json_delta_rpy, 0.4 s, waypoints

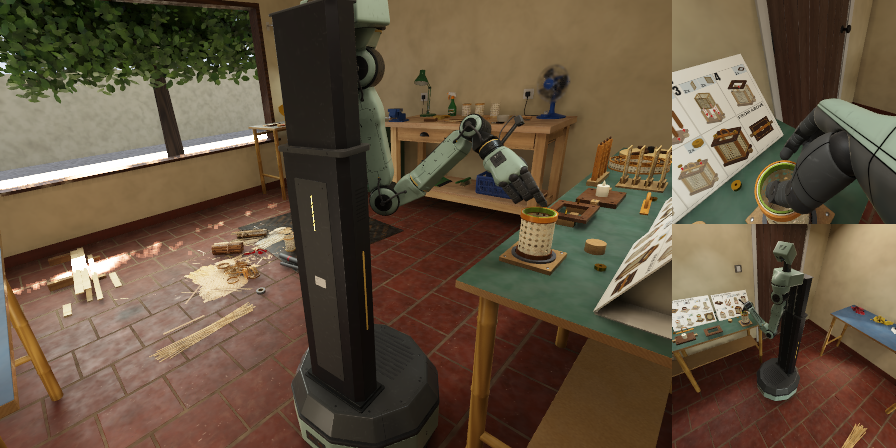R 153 -500 179, 24 -61 -76, -93 -38 1, 20, tips 19 29 149, 20 84 150, 8 53 90, -13 49 80. Base. Camera -828 -713 499, 67 64 -37, 67 -74 -8

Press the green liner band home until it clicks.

{"arm": {"position": {"x": -8.5, "y": 18.7, "z": 55.3}, "rotation": {"roll": 0.1, "pitch": 0.0, "yaw": 0.0}, "grip": 0.39, "thumb": {"thumb_x": 0.1, "thumb_y": -18.1, "thumb_z": 0.1}, "index": {"index_x": -0.5, "index_y": 17.5, "index_z": 0.1}, "middle": {"middle_x": -0.1, "middle_y": -0.1, "middle_z": 0.3}, "ring": {"ring_x": 0.0, "ring_y": 0.0, "ring_z": 0.4}}}
